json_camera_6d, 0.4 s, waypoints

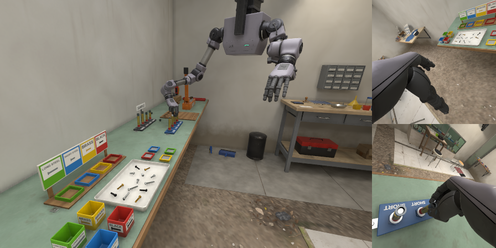R -94 -74 1444, -2 95 32, 62 26 -74, 11, tips 14 33 124, 22 60 125, 5 59 125, -11 40 59, -27 37 55. L 363 -115 739, -2 95 31, 66 -22 72, 96, tips 15 12 123, 26 -105 124, 5 -106 125, -16 -106 122, -40 -102 103. Base. Camera 464, 2 -95 -31
{"right": {"position": [-0.094, -0.074, 1.444], "rotation": [0.786, -0.183, 0.591, 0.618, 0.259, -0.742], "gripper": 0.011, "thumb": [0.014, 0.033, 0.124], "index": [0.022, 0.060, 0.125], "middle": [0.005, 0.059, 0.125], "ring": [-0.011, 0.040, 0.059], "little": [-0.027, 0.037, 0.055]}, "left": {"position": [0.363, -0.115, 0.739], "rotation": [-0.747, -0.222, 0.626, 0.664, -0.216, 0.716], "gripper": 0.096, "thumb": [0.015, 0.012, 0.123], "index": [0.026, -0.105, 0.124], "middle": [0.005, -0.106, 0.125], "ring": [-0.016, -0.106, 0.122], "little": [-0.040, -0.102, 0.103]}, "base": [0.000, 0.000, 0.000]}

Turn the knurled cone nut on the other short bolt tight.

{"right": {"position": [-0.092, -0.074, 1.447], "rotation": [0.968, 0.096, -0.230, -0.249, 0.301, -0.921], "gripper": 0.000, "thumb": [0.016, 0.045, 0.121], "index": [0.021, 0.054, 0.123], "middle": [0.005, 0.054, 0.123], "ring": [-0.012, 0.042, 0.057], "little": [-0.027, 0.039, 0.051]}, "left": {"position": [0.363, -0.115, 0.739], "rotation": [-0.748, -0.221, 0.626, 0.664, -0.216, 0.716], "gripper": 0.096, "thumb": [0.015, 0.012, 0.123], "index": [0.026, -0.105, 0.124], "middle": [0.005, -0.106, 0.125], "ring": [-0.016, -0.106, 0.122], "little": [-0.040, -0.102, 0.103]}, "base": [0.000, 0.000, 0.000]}
